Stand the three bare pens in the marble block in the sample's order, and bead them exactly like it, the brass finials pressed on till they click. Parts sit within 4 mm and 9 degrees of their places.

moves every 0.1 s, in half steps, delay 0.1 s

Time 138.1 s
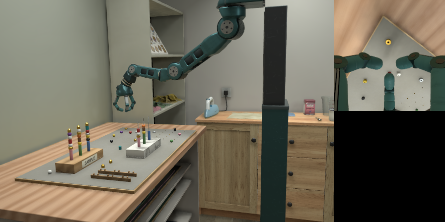C509 R439573703501600499597499477026t500478636i518511636m482510636e513515666

hold
R498500498
hold
hold
R500502500
R500510498e500510500
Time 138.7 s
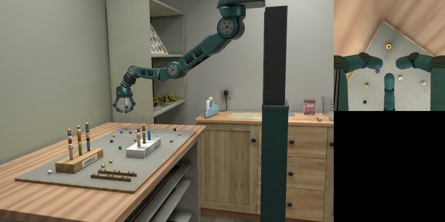C509 R438574704500600500597500475026t500478636i518511636m482510636e512514667

R500526498e500526500
R500542500e500540500
R500550500e500546500
R500554500e500544500
R500548500e500542500
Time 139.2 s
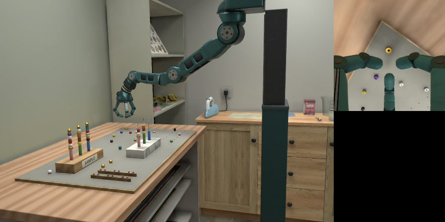C509 R438584704500600500597500475026t500478636i518511636m482510636e512523667

R500540500e500542500
R500528500e500544500
Re500528500
hold
hold
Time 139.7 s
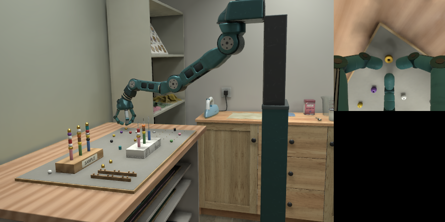C509 R438592704500600500597500475026t500478636i518511636m482510636e512532667

hold
hold
R500512500
R500524500
R500530500
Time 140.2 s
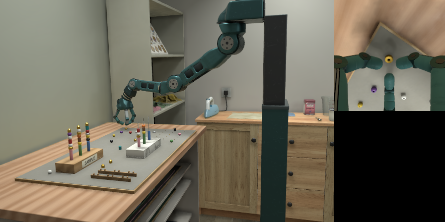C509 R438593704500600500597500475026t500478636i518511636m482510636e512531667

R498528500
R498522500
R500514500
hold
hold
